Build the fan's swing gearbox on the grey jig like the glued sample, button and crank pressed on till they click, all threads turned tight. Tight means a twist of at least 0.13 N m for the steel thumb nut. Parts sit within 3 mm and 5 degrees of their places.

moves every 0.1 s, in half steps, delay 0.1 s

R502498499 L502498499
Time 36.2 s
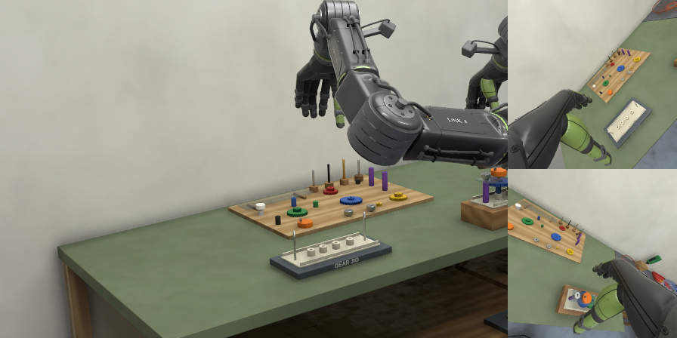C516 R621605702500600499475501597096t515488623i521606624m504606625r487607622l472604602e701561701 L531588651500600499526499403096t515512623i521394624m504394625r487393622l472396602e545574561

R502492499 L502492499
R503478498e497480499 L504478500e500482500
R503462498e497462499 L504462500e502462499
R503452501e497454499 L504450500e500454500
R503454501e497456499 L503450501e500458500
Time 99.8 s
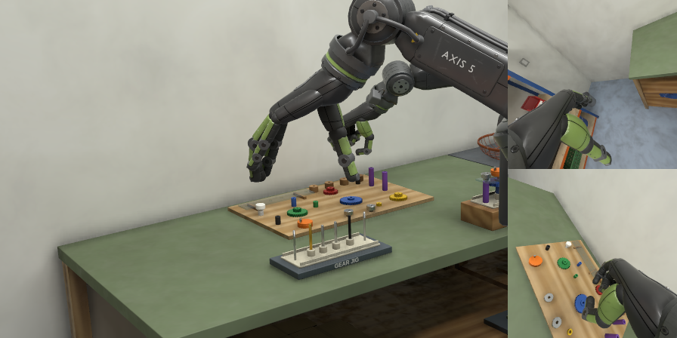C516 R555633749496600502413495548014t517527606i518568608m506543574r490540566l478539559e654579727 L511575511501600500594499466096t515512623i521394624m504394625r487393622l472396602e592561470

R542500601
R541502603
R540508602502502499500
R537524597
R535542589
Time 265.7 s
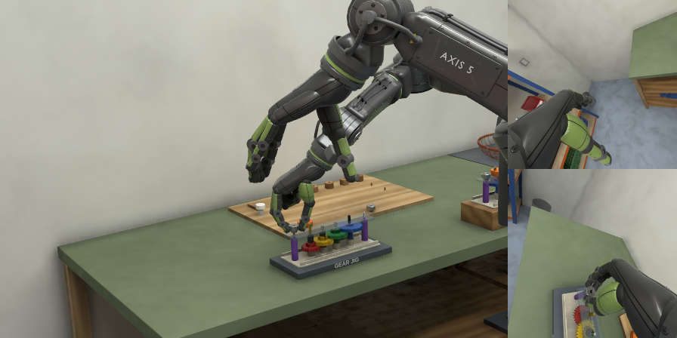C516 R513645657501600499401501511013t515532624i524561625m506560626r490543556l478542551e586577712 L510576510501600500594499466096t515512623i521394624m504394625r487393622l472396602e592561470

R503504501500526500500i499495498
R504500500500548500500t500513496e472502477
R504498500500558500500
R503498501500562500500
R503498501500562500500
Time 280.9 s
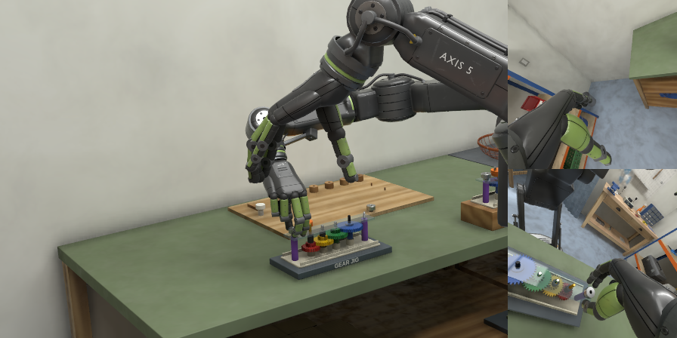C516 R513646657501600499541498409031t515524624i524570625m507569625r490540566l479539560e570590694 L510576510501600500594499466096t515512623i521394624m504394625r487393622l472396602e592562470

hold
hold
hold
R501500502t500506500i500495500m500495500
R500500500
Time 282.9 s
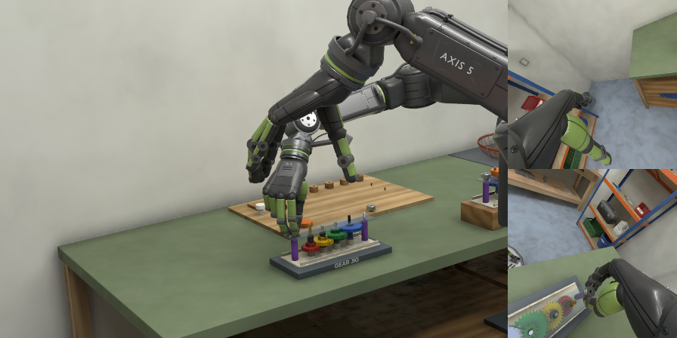C516 R513647658501600500439501421013t514532624i524560625m507560625r490540560l479540554e589585714 L510576510501600500594499466096t515512623i521394624m504394625r487393622l472396602e592562470

R505496504498566501500r500501497l500501498
R504496502500564500500
R505498501502564499500e501482502
R505498501502566499500t503519493r500501498l500501498
R505496501500572500500
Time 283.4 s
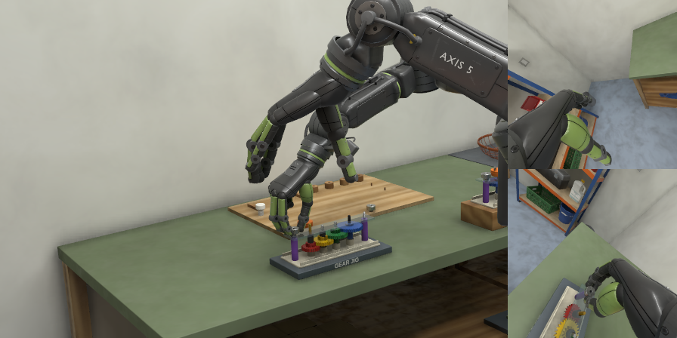C516 R513647658501600499407501464013t514532624i523561625m507560625r490541557l478541552e591578716 L510576510501600500594499466096t515512623i521394624m504394625r487393622l472396602e592561470

R505496501501576502500
R505496501503578501500m498488494r499502499
R504496500502578499500e457506468
R504496500500578500500
R504496502502578499500
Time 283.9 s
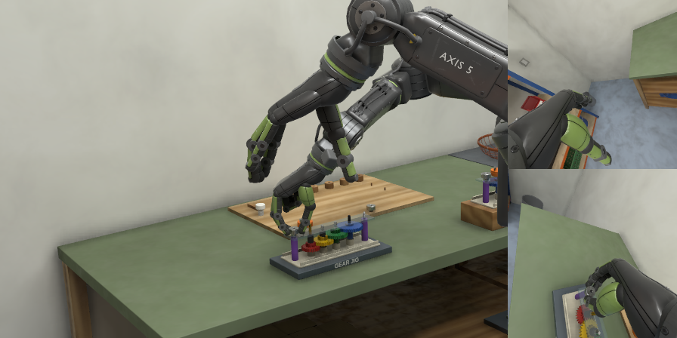C516 R513647658500600498406501533012t514533624i523561625m505560625r490543556l478541551e583581710 L510576510501600500594499466096t515512623i521394624m504394625r487393622l472396602e592562470

R504496502502578499500e448510449
R503496501502572499500
R504496502502558499500
R502496503502540499500
R502496503502520499500
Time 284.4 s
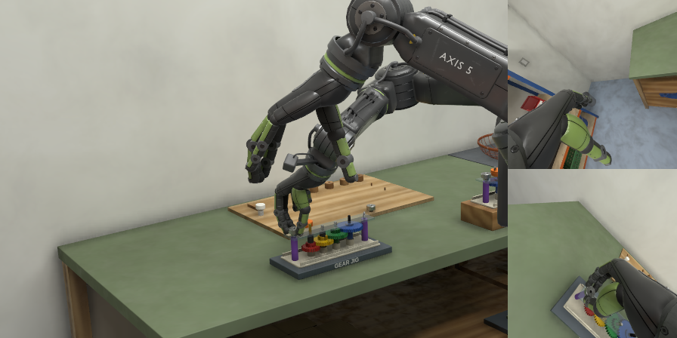C516 R513647658500600499438501579012t515532624i523560625m505558624r490543556l478541551e573584699 L510576510501600500594499466096t515512623i521394624m504394625r487393622l472396602e592561470

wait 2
R504496502500500500500t501513496i499492497m500494497
Rt500503499i500498499m500499499
Rt500499500i500502500m500502500
Rt500497500i500504500m500504500
Rt500494500i500507500m500508500r500499501l500500501
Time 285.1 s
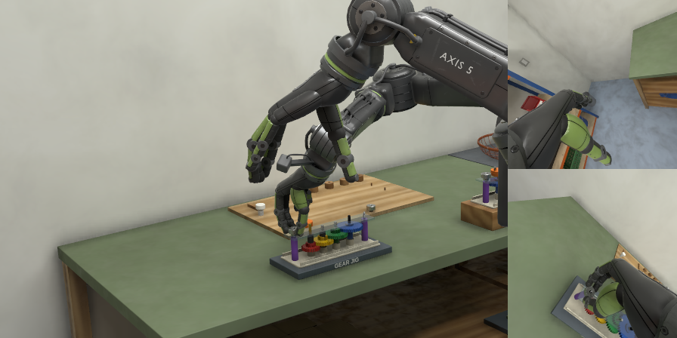C516 R513647658501600499441501581017t515530624i524563625m505560624r490543556l478541551e573584699 L510576510501600500594499466096t515512623i521394624m504394625r487393622l472396602e592561470

Rt500492500i500508500m500509500r500498504l500499504
R501498502t500495500i500505500l501497504
Rt500498500m501503500r500499506l501498505
Rm501501500l500500503
Rm501501501l500500503
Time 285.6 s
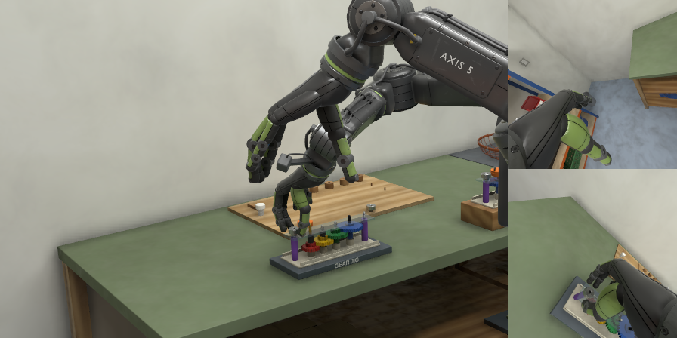C516 R513646658501600499441501581031t515523624i524569625m506569624r490541562l478539556e573584699 L510576510501600500594499466096t515512623i521394624m504394625r487393622l472396602e592562470

R503498501500490500500r500500502l500500503e502492503
R504498500500462500500r500500502l501500502e519488524
R504498500500438500500r500500502
R505498501500426500500r500500502l501500501e541484545
R504498502498424501500
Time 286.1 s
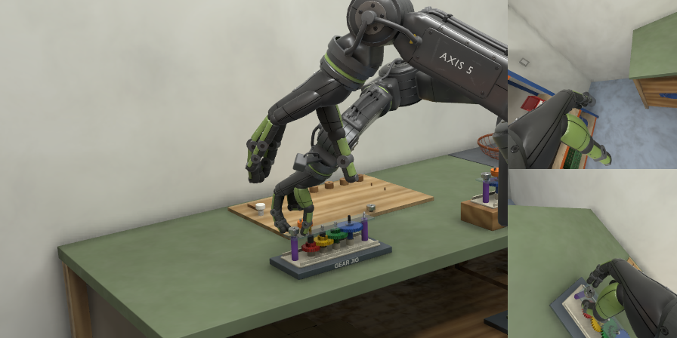C516 R513647658501600500414501551031t515523624i524569625m506570625r490541565l479539559e579581706 L510576511501600500594499466096t515512623i521394624m504394625r487393622l472396602e592561470

R504498502498424501500r500499501
R503498501499426503500
R503498501501424502500e537488531
R502498503500424500500
R502498503500426500500
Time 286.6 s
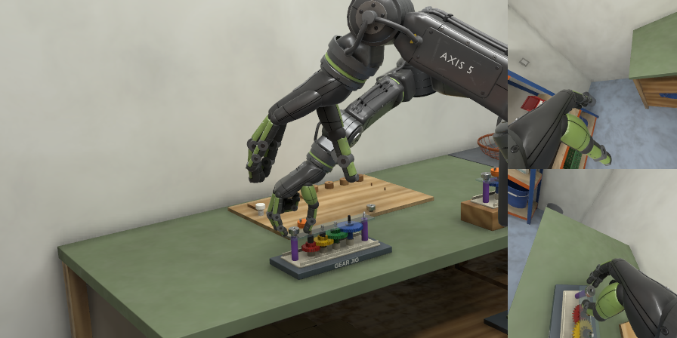C516 R513647658501600500401501483031t515523624i524569625m506570625r490540566l479539560e590579715 L510576510501600500594499466096t515512623i521394624m504394625r487393622l472396602e592562470

R502498503498428501500e510478505
R501496502498434501500
R499496503499438503500
R503498501500436500500e499552498
R503498501500428500500
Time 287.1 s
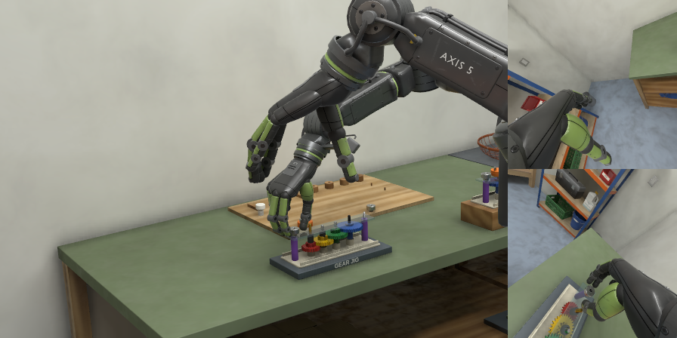C516 R513646658501600500429500430031t515523624i524569625m506570625r490540566l479539560e590581715 L510576510501600500594499466096t515512623i521394624m504394625r487393622l472396602e592561470

R504500502500424500500
R503500501501422502500
R502498499500422500500
R502498499500424500500
R503498501501424502500
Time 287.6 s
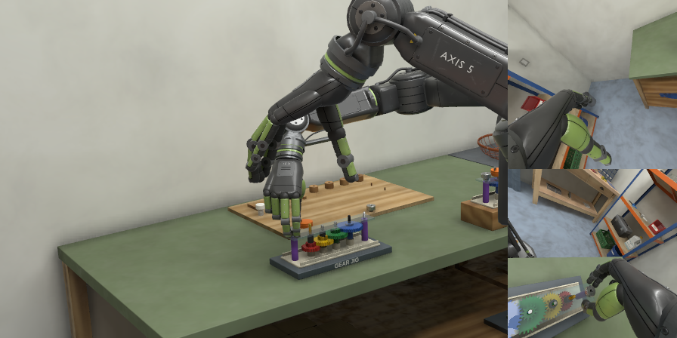C516 R513646658501600499492499400031t515523624i524569625m506570625r490540566l479539560e581590706 L510576510501600500594499466096t515512623i521394624m504394625r487393622l472396602e592561470

R503500501501424502500
R503498501500434500500
R505498497500450500500
R503496498500470500500
R503498501
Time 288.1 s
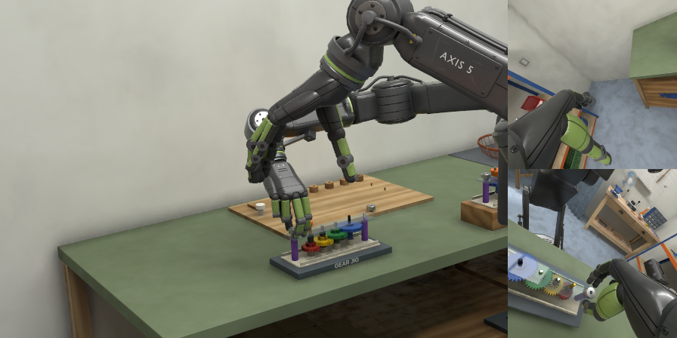C516 R513646657501600499543499410031t515523624i524569625m506570625r490540566l479539560e570591694 L510576510501600500594499466096t515512623i521394624m504394625r487393622l472396602e592561470

R504498502501496502500e496492498
hold
R504498502500500500500
Rm500498500
Rt500504501i500496501m500495500
R500498500502502499500m500495500
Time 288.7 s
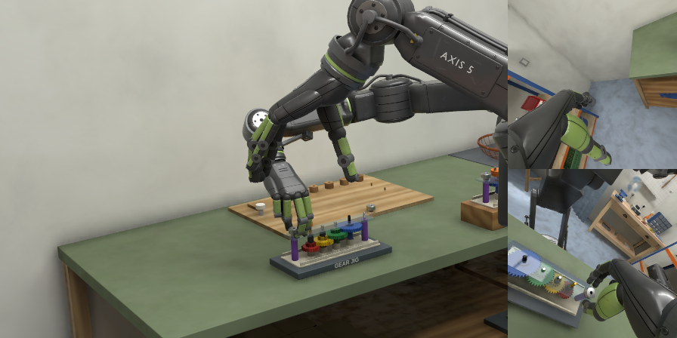C516 R513646658501600499545499410031t515523624i524569625m506569625r490540566l479539560e570590694 L510576510501600500594499466096t515512623i521394624m504394625r487393622l472396602e592561470

Rt500504500i500495500m500495500
R503498501500502500500t500506500i500493500m500495500
R503498501500504500500t500506500i500493500m500495500
R503498501500506500500t500502500i500494500m500494500
R503498501499510503500t500499500i500493500m500494500
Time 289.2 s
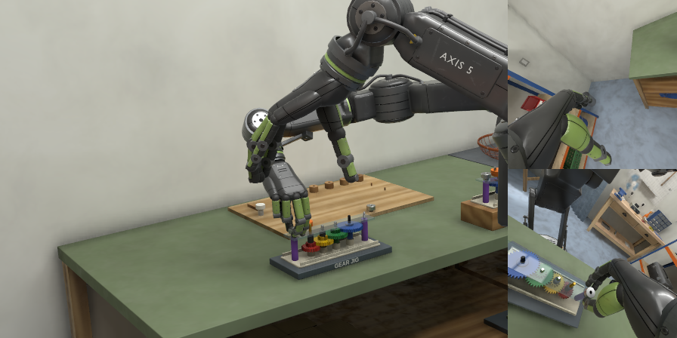C516 R513646658501600500542499409017t515529625i524561626m506561626r490540566l479539560e570590694 L510576511501600500594499466096t515512623i521394624m504394625r487393622l472396602e592561470

R503498501499514503500t500504499i500497499m500499499
R501498502500522500500t501514496i499494497m500496497r500500499l500500499
R502500503500532500500t502523493i498492496m499493496r500500497l500500497
R502498503500546500500t503523492i498490496m499491495l501500497
R500498504500562500500t502518495i498492498m499492497r500500497e544494550
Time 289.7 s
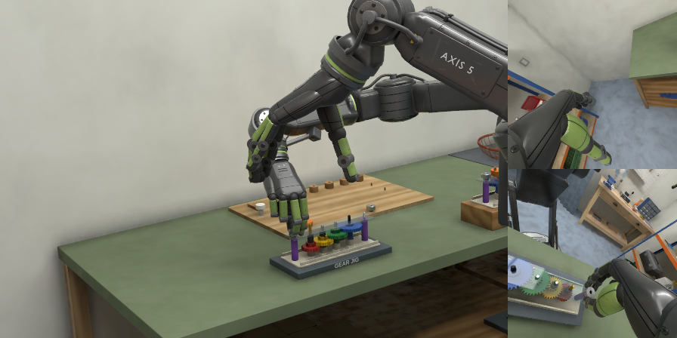C516 R513647658501600500522500402013t515531624i524558625m506560625r490540564l479539558e575591701 L510576510501600500594499466096t515512623i521394624m504394625r487393622l472396602e592561470

R502498503498572501500i498492497m500491496r500500497l501501497
R502496503498574501500t503518494i497490496m500490496
R502498503500574500500t503520493i497488496m500488495r500500497
R503498505500574500500t504523492i497488496r500501497l500500498e537472534
R503498505501574502500l500500498
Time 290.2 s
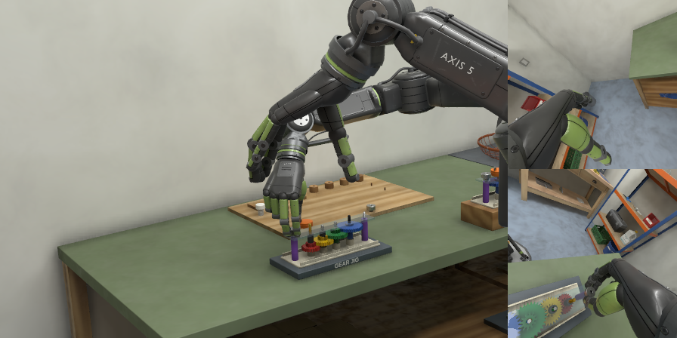C516 R513647658501600500457500410012t515532624i524559626m507561625r490540560l479540554e588587713 L510576510501600500594499466096t515512623i521394624m504394625r487393622l472396602e592562470

R503498505501572502500i498487495m499487494r500501497l500500498
R502498503500562500500t503522492l500501498
R499498503500550500500
R499498503500534500500r500501499
R501498502501516502500t503516495i497491497m498490496l500501499e496488498
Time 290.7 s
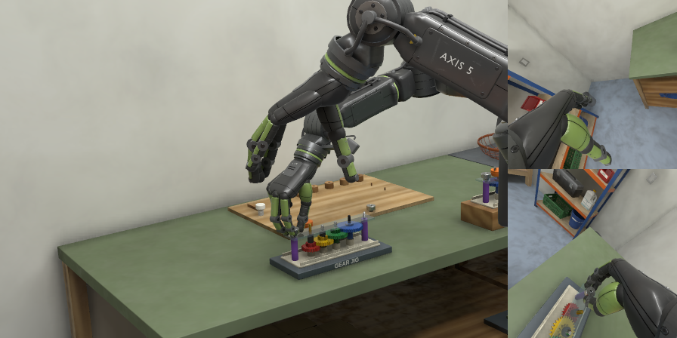C516 R513647658501600499416500446012t515532624i525558626m507561625r490541557l478541551e591580716 L510576510501600500594499466096t515512623i521394624m504394625r487393622l472396602e592562470

Rr500501499
Rt503518494i497490496m499489495r499501499
Rt503521493i497489496m500489495r499501499
R502498503500508500500t503523491i497487495m500488494
R502498503500522500500i497488495r500501500
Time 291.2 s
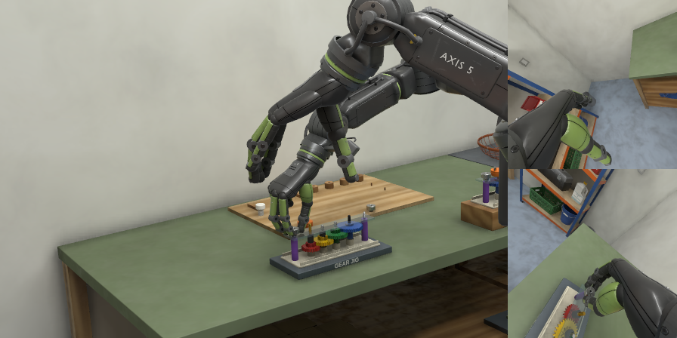C516 R513647658501600500413500450012t516532625i524558626m507560625r490542556l478542551e591579716 L510576510501600500594499466096t515512623i521394624m504394625r487393622l472396602e592561470

R503498505500538500500
R503498505500550500500t502523492
R503496505500558500500
R505496504500562500500e479504485
R502498503500558500500
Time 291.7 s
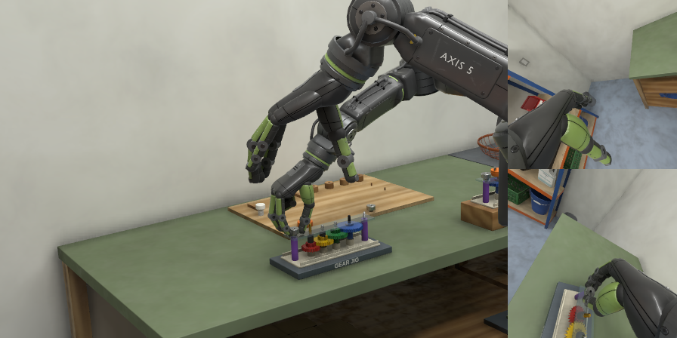C516 R513647658501600499400501495012t517532624i524559626m507560625r490543556l478542551e589580714 L510576510501600500594499466096t515512623i521394624m504394625r487393622l472396602e592562470

R502496503500548500500
R502496503500534500500t501520493i498488496m499490495
Rt501521492m499489495
Rt501523492
hold
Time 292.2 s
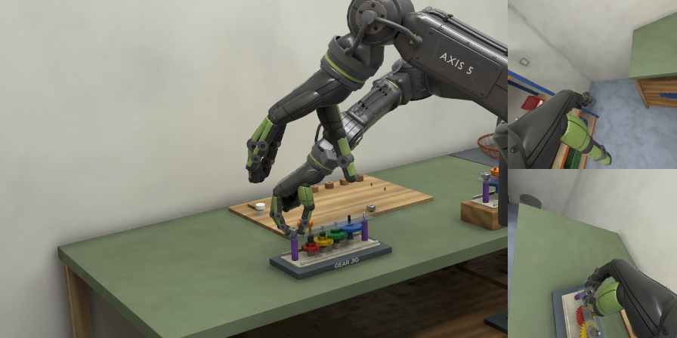C516 R513647658500600499402501521012t516532625i524559626m507560625r490543556l478542551e585581711 L510576510501600500594499466096t515512623i521394624m504394625r487393622l472396602e592562470

Ri497488495
R503496505500508500500
R503496505500522500500
R505498504500536500500
R505498504500550500500e470502474
R507498503501558497500
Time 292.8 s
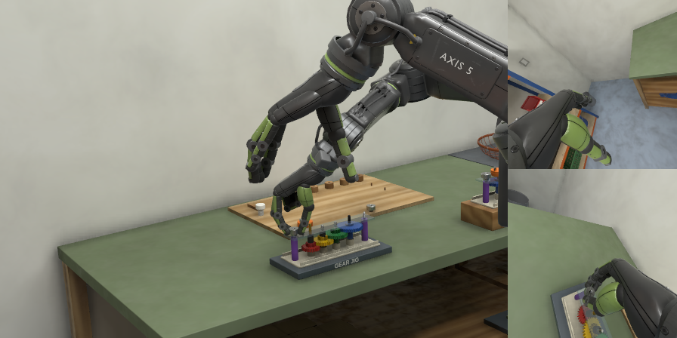C516 R513647658500600499408500539012t516532625i524559626m507560625r490543556l478542551e581582708 L510576510501600500594499466096t515512623i521394624m504394625r487393622l472396602e592562470

R507498503501562497500
R507498503502558499500
R505496504500548500500e469502465
R506498506499534498500t500522492
hold
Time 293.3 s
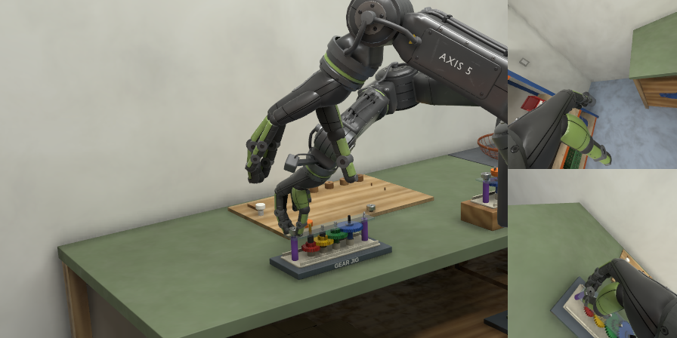C516 R513647658500600499438500578012t516532625i524559625m507560625r490543556l478542551e573584699 L510576510501600500594499466096t515512623i521394624m504394625r487393622l472396602e592562470

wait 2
Rt500513496i499493498m499494497
Rt500501500i500499500m500499500
Rt500498500i500502500m500502500
Rt500496500i499504500m500504500
Rt499493499i500510499m500510499r500499502l500499501
